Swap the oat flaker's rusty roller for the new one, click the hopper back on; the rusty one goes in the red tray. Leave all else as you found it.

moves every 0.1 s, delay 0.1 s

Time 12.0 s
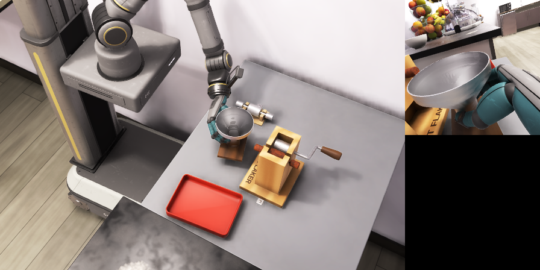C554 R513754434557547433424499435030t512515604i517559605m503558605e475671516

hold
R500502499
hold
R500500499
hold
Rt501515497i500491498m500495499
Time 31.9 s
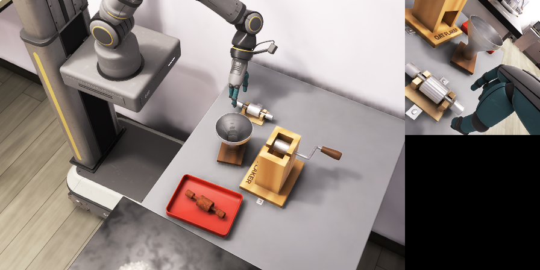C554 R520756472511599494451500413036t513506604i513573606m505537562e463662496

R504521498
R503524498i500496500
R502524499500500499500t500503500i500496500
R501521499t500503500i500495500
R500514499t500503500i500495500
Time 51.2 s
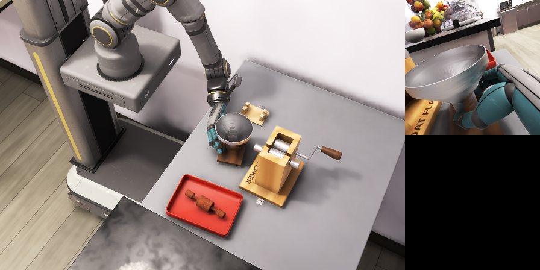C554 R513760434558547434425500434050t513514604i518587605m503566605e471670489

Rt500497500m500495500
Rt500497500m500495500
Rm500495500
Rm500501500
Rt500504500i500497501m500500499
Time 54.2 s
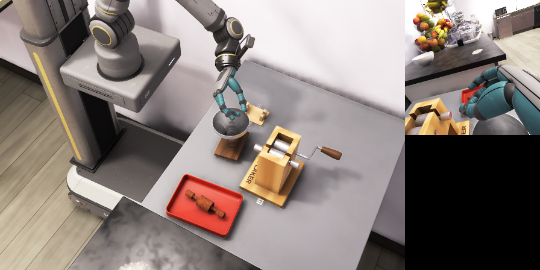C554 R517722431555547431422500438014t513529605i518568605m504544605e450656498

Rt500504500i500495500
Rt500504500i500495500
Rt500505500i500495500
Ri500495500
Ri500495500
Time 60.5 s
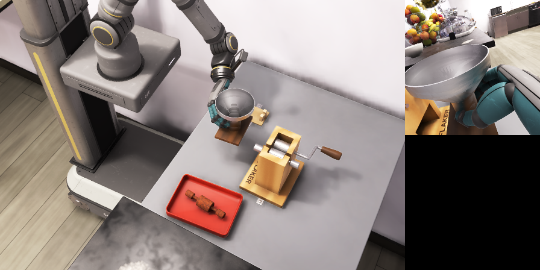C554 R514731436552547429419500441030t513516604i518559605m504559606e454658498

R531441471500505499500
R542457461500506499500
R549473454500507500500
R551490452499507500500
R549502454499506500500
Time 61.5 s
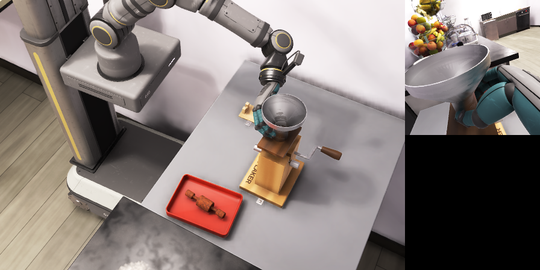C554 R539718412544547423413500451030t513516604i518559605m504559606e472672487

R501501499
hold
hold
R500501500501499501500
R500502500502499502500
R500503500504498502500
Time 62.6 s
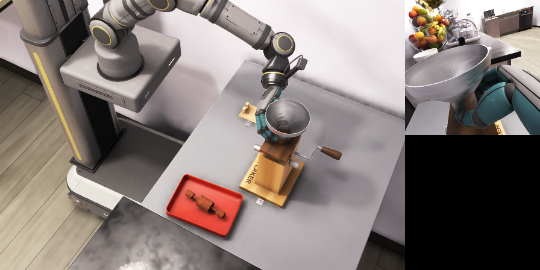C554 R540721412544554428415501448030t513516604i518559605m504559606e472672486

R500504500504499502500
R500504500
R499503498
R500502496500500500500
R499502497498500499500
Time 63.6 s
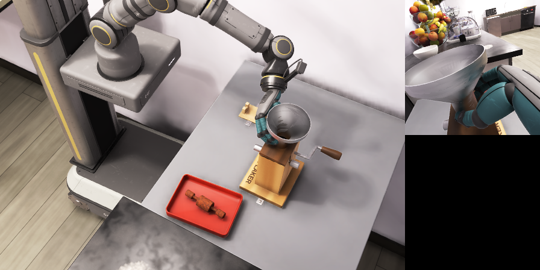C554 R540723412546552428415501447030t513516604i518559605m504558605e472673486

hold
hold
hold
hold
R500503500
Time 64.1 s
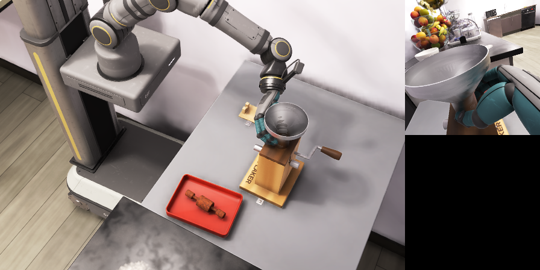C554 R540724412546550427415500447030t513516604i518559605m504558605e472673486

R500506500
R500509500
R500511500
R500513499
R500514499
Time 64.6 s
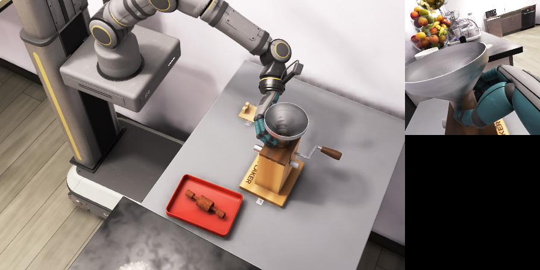C554 R540725412546549426415500447030t515516604i519559605m504558605e473673486

hold
hold
R501512499
hold
hold
R501507499
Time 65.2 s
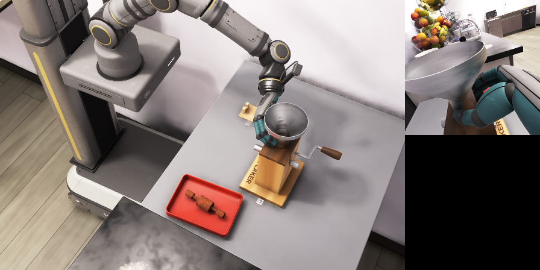C554 R540726412546549426415499447030t516516604i519559605m506558605e473674486

R501503499
R501499498
R501495498
hold
hold
R500497499
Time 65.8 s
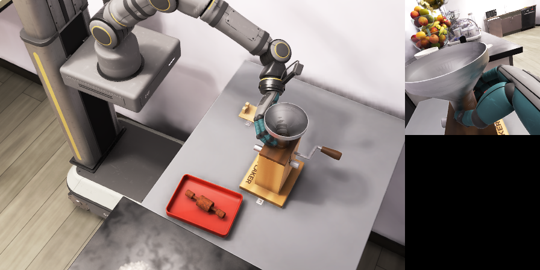C554 R540725412546550427415500447030t513516604i518559605m504558605e473673486

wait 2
Rt503515497m500495498
Rt502511498i499493498m500496498
Rt501504500i500498500m500499500
R499499501t500499500i500501500m500501500
Rt500499500i501501500m500501500
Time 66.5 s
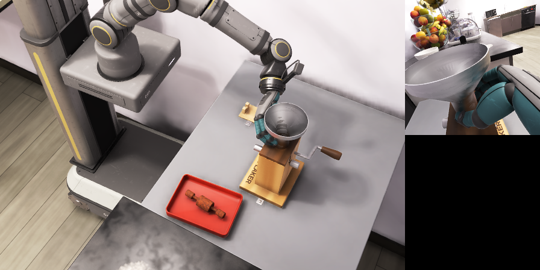C554 R540725412546550427415500447032t512515605i518560606m503559605e472673486

R499500502t500498500i500502500m500502500
R499500502t501498500i500502500m500503500
R498499504t501495500i500507500m500507500
R494495510502500501500t500490500i500512500m500512500
R489489518503500502500t500486500i500516500m500516500
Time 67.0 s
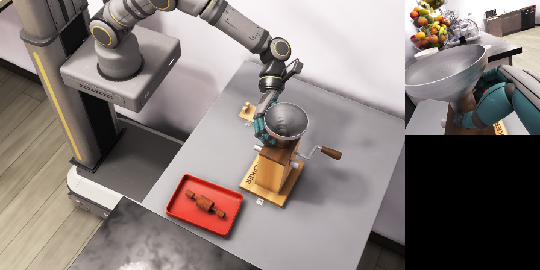C554 R539724413546550427415500447044t513510605i518567606m503566605e472672487

R482481529507500504500t500484500i500517500m500518500
R477474537510500507500t500484499i500517499m500519500
R476470538515500510500
R477469536518500512500
R480471531520500513500
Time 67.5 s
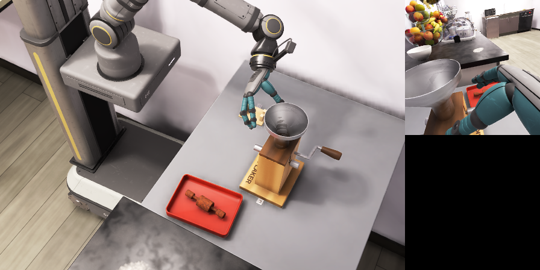C554 R532716426541564435415500447081t513490603i518587605m503589606e462663492

R482474527519500512500
R486479521516500510500
R490485515512500507500
R494491509
R497495504504500502500
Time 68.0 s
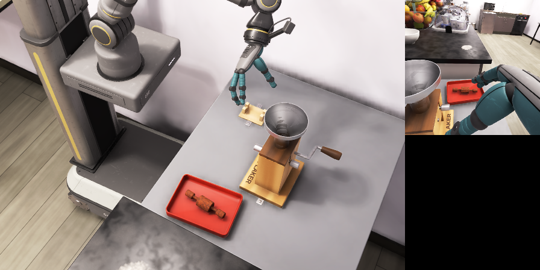C554 R526708435532580449415500447081t513490603i518587605m503590605e457660494

hold
hold
hold
hold
hold
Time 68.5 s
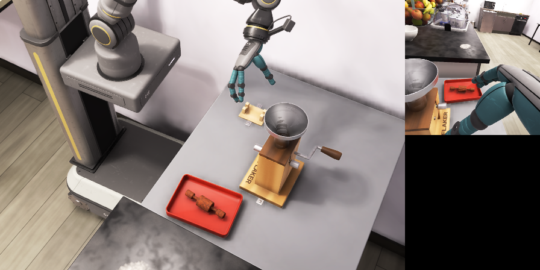C554 R526708435532581450415500447081t513490603i518587605m503590605e457660494

hold
hold
hold
hold
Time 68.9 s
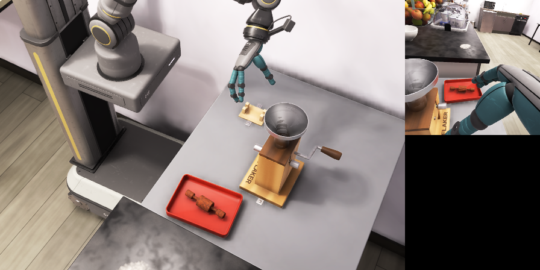C554 R526708435532581450415500447081t513490603i518587605m503590605e457660494

hold
hold
hold
hold
hold
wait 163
done
